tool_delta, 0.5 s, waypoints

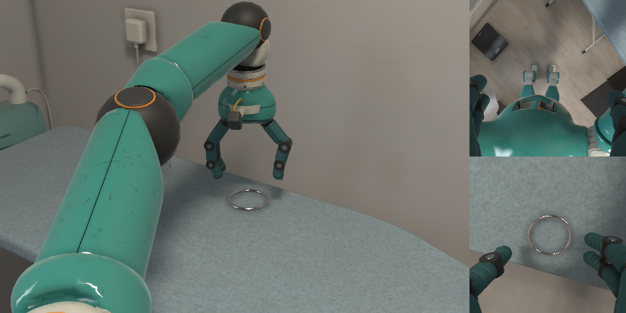R 18 441 909, 2 100 4, -98 1 21, 80, tips 0 -49 145, 12 48 147, -12 48 147. L -356 154 552, 0 100 0, 98 0 18, 126, tips 0 75 145, 12 -74 147, -12 -74 147. Camera 1385, 0 42 91, 100 1 0

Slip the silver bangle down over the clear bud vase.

R491506533500499500501t500499501i500500500m500500500 L500500500
